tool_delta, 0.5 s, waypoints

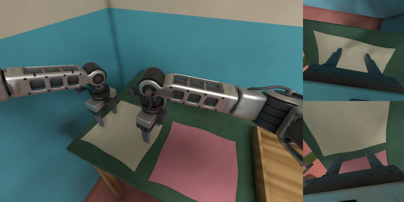R 3 414 279, 1 100 -1, 49 0 87, 70. L -182 447 369, 0 100 -1, 49 1 87, 69. Base. Camera 476, 0 69 72, 100 0 0

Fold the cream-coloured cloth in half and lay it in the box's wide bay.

R531493546500501500500 L499503512500500500500 B500500500
